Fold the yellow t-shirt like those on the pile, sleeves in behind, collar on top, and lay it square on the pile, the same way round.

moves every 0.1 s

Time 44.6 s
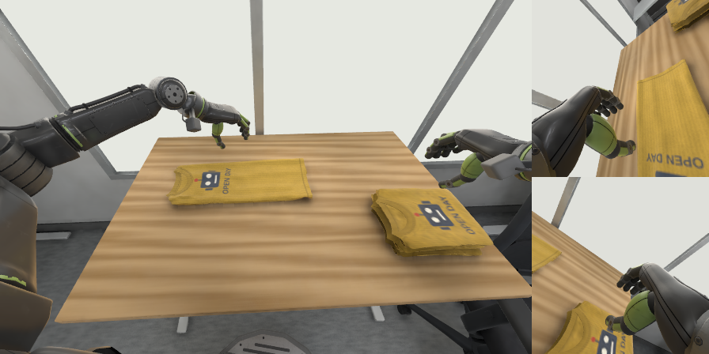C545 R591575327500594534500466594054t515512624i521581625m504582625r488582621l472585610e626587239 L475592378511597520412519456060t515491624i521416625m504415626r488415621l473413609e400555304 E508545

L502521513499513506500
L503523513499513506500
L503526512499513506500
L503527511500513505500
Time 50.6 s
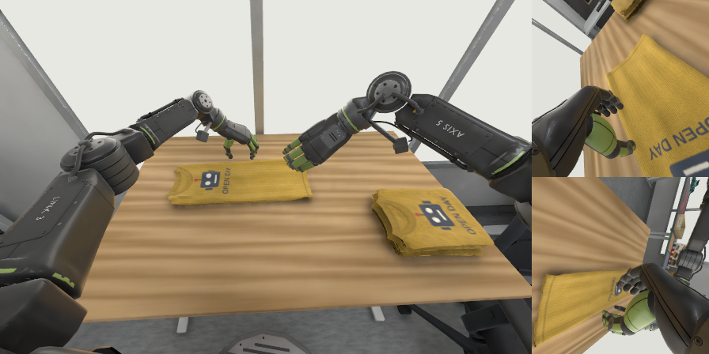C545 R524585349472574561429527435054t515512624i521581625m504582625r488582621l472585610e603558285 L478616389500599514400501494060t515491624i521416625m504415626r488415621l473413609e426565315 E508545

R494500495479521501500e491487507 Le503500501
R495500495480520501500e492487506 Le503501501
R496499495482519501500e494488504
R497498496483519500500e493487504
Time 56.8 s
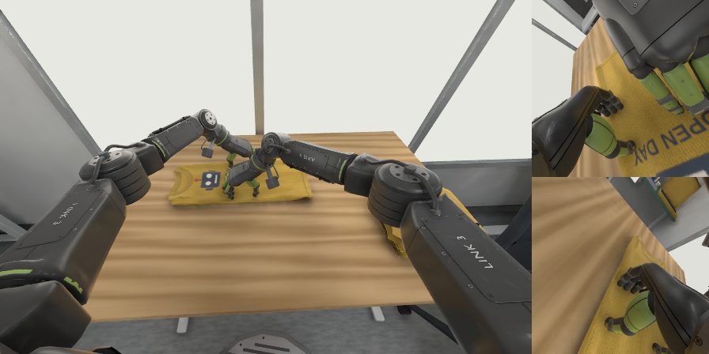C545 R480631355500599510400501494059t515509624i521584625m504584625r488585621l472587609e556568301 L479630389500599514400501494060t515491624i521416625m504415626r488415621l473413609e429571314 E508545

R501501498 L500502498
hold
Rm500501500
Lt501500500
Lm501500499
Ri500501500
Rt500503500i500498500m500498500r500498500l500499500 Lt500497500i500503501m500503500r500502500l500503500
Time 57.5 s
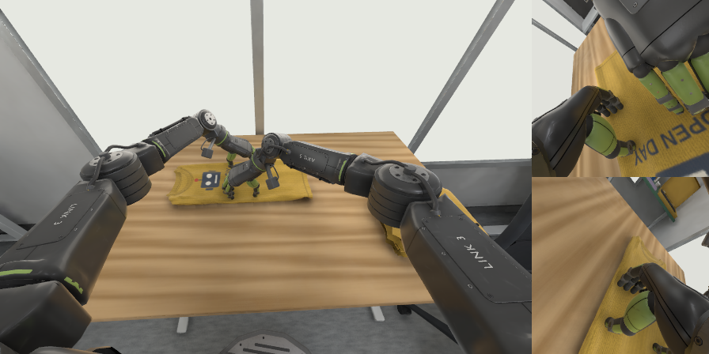C545 R481631355500599511400500495060t515509624i521584625m504584625r488585621l472586610e556568302 L479630389501599514400501494060t515491624i521416625m504416625r488415621l473413609e429572315 E508545

R501501499t500506500i500495500m500495500r500495500l500496500 Lt500495500i500505500m500505500r500505500l500506500
Lt500495500r500505500l500506500
Rt500505500i500495500m500495500r500495500l500496500 Lt500495500i500505500m500505500r500505500l500506500
Rt500504500i500495500m500495500r500495500l500496500 Lt500496500i500505500m500505500r500505500l500506500
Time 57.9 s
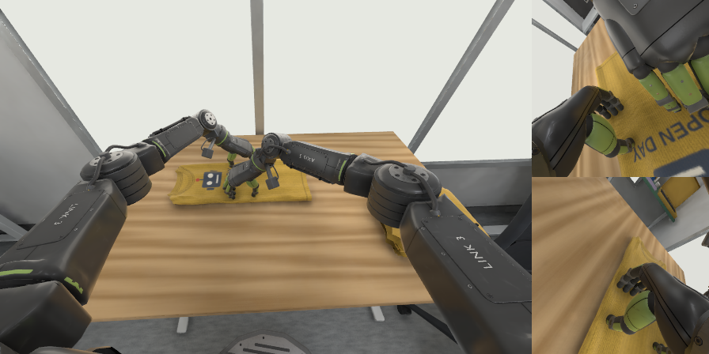C545 R480631355500599511400500495050t515514624i521580625m504579625r488579621l472581610e556568302 L479630389501599514400502494051t515486624i521419625m504422625r488421621l473422609e430572315 E508545

Rt500504500i500495500m500495500r500495500 Lt500496500r500505500l500506500
Rt500504500i500495500m500495500r500495500l500496500 Lt500496500i500505500m500505500r500505500l500505500
Rt500504500i500495500m500495500r500495500l500496500 Lt500496500i500505500m500504500r500505500l500505500
Rt500504500i500495500m500495500r500495500 Lt500495500m500504500r500505500l500505500
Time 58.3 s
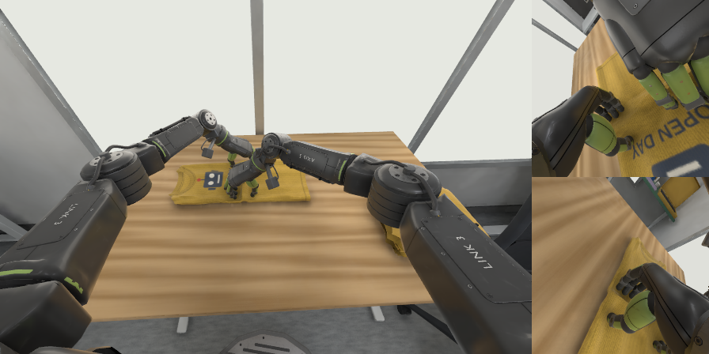C545 R480631355500599511400500495041t515517624i521575625m504573625r488572621l472576610e556568302 L479630389501599514400502494043t515483624i521422625m504427625r488428621l473429609e430572315 E508545

Rt500505500i500495500m500495500r500495500l500496500 Lt500495500i500505500m500504500r500505500l500505500
Rt500499500i500495500m500495500r500495500l500496500 Lt500495500i501500500m500504500r500505500l500505500
Ri500495500m500495500r500495500l500496500 Lt501495500m500504500r500505500l500505500
Ri500495500m500495500r500495500l500495500 Lt501495500i500499500m500504500r500505500l500504500
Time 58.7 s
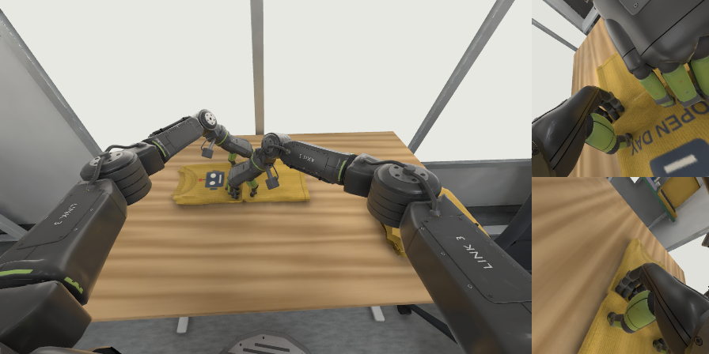C545 R480631355500599511400500495035t514518624i521569625m504567625r488566621l472571610e556568302 L479630389501599514400502494036t515478625i521422625m504432625r488434621l473435609e430572315 E508545

Ri500495500m500495500r500495500l500495500 Lt500494500m500505500r500505500l500504500
Ri500495500m500495500r500495500l501494500 Lt500494500m500505500r500505500l500504500
Ri501495500m500495500r500495500l501494500 Lt500494500m500505500r500505500l500504500
R502502499i501495500m500495500r500495500l500494500 Lt500494500m500505500r500505500l500504500
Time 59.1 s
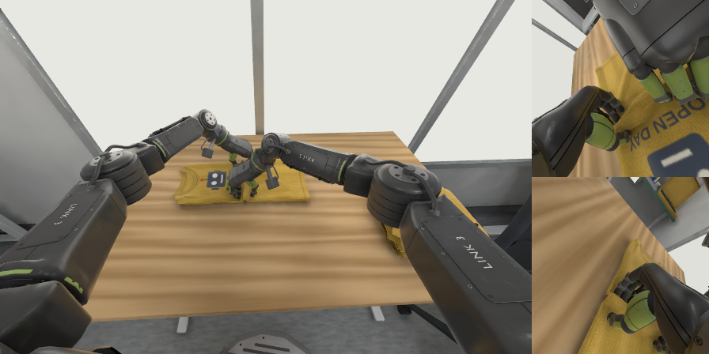C545 R480631355500599511400500494030t514517624i521563625m504561626r488559622l473564610e556568302 L479630389501599514400501494027t515472625i520422625m504436626r488441622l472440609e430572315 E508545

Ri500495500m500495500r500495500l500494500 Lt500494499m500506499r500505500l500504500
Ri500495500m500494500r500495500l500494500 Lt501494499m500506499r500505500l500504500
Ri500495500m500494500r500495500l500494500 Lt501494499m500506499r500505500l500505500
Ri500495500m500494500r500495500l500494500 Lt500496500m500506499r500505500l500505500
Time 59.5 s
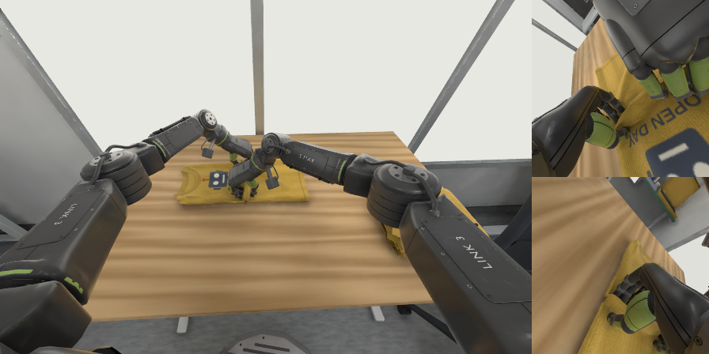C545 R480631355500599511400500495023t515517624i521557625m504554626r488553622l472556610e556568302 L479630389501599514400501494019t515466624i520423625m504440626r488447622l472446609e430572315 E508545

Ri500495500m500494499r500495500l500494499 Lt500496500m500506499r500505500l500505500
Ri500495500m500494499r500495500l500494499 Lt500496500m500501499r500505500l500504500
Ri500495500m500495500 Lt500495500
Ri500495499 Lt500494500
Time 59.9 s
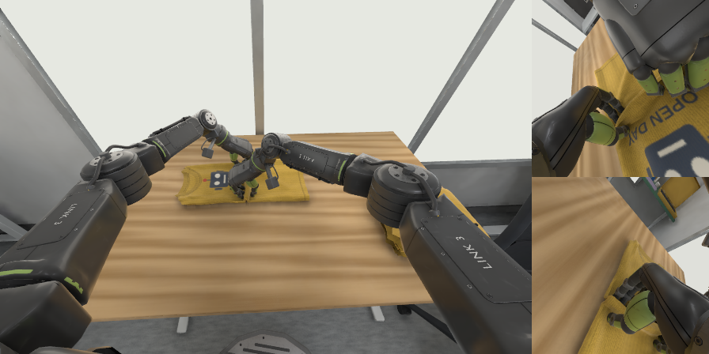C545 R480631355500599511400500495017t515517624i521550626m504548626r487547622l472549609e556568302 L479630389501599514400501494016t515464625i520424625m504440626r487452622l472451609e430572315 E508545

Rt501510499i500498499m500499499 Lt500494499
Rt502525496i499492497m501495497 Lt500492499
Rt503536490i498486494m501492496 Lt500492499
Rt504538485i498481491m501490495
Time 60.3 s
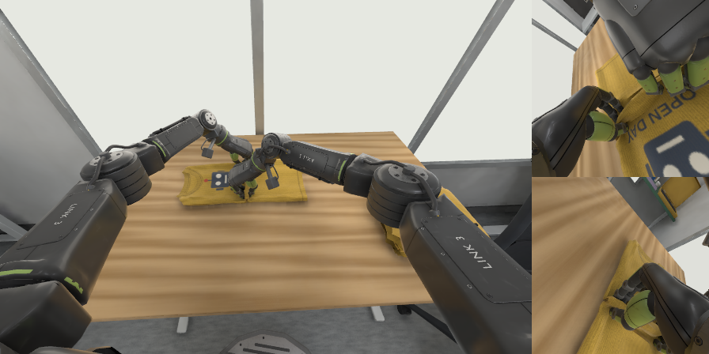C545 R481631355500599511400501495004t515527624i523547624m505547625r487547622l472549609e556568302 L479630389500599514400501494012t514459625i520423625m504439626r487452622l472451609e430572315 E508545

Rt504537485i497481490 Lt501494498i501501500r500494500l500496501
Rt505537484 Lt502482492i500509499m500506498r500486499l500485500
Rt505538484 Lt504470485i500516497m500510496
Lt505467481i500518496m501512495r500492500
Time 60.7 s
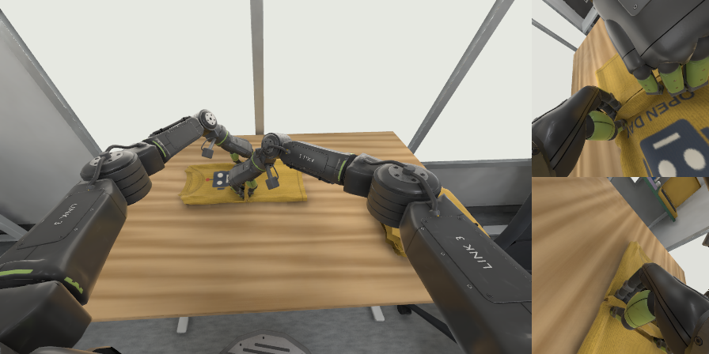C545 R481631355500599511400501495004t514528624i521547625m503547625r487547622l472549609e556568302 L479630389500599514400501494003t516452623i521429624m503439626r487441621l472439609e430572315 E508545

Ri498480490
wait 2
Rt505538484 L500501498
R501500498
L500500498
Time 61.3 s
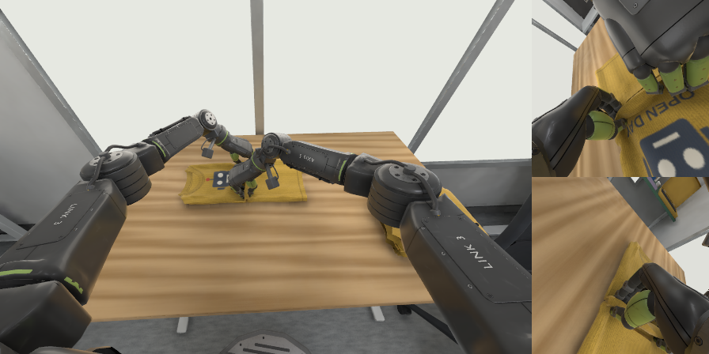C545 R481631355500599511400501494003t514529624i521547625m503547626r487548622l472549609e556568302 L479630389500599514400501494001t517451622i521431624m504438626r487438622l472436609e429572315 E508545

Lm500514494
R501499499 L500499498
hold
hold
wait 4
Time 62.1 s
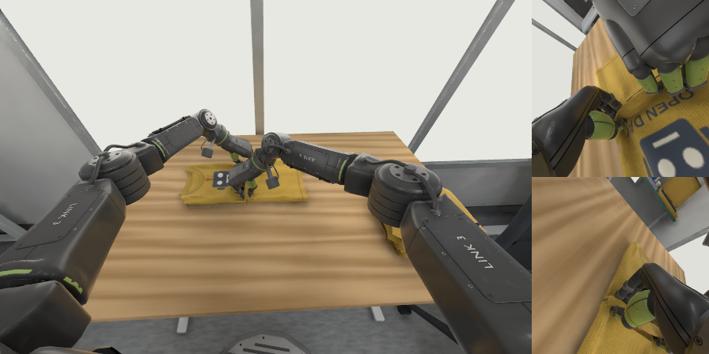C545 R481630355500599510400501494003t514529624i521547625m503548626r487548622l472549609e556568301 L479630389500599514400501494001t517450622i521431624m503438626r487438622l472436609e429571314 E508545

R500498498 L500498498
R500496498 L500496499
R501494499 L501493499t503472483
R501490499 L501489499
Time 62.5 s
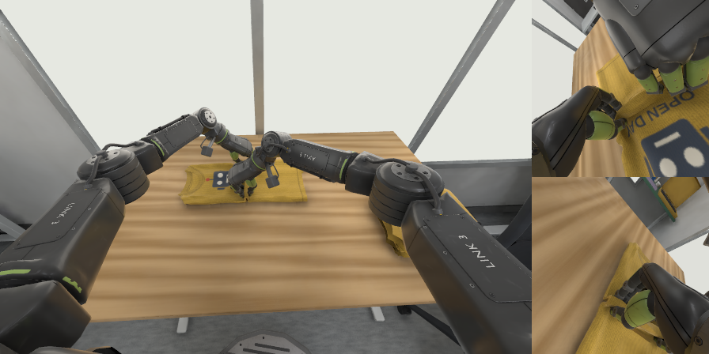C545 R481629354500599510400501494003t514529624i521547625m503548626r487548622l472549609e556567301 L479628389500599514400501494001t517450622i521431624m503438626r487438622l472436609e429571314 E508545

R501486498 L501486498
R500484498 L501484498r500501500
R500484499 L501483499
R501483499 L501483499
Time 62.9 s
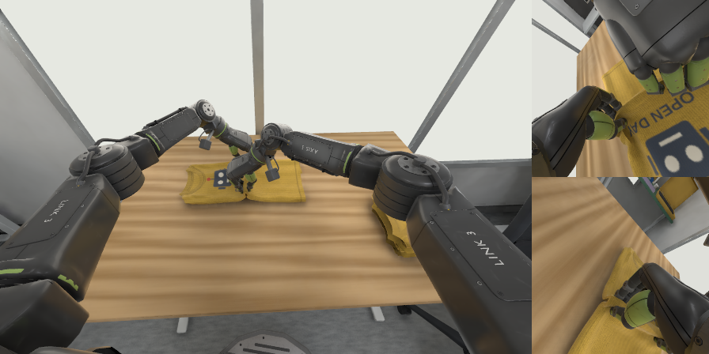C545 R481623354500599510400501494003t514529624i521547625m503548626r487548622l472549609e557564302 L479622389500599514400501494001t517450622i521431624m503438626r487439622l472436609e427568314 E508545

R501483498 L501483498
R501483498 L501483499
R500483498 L501483499
R500485499 L501485499
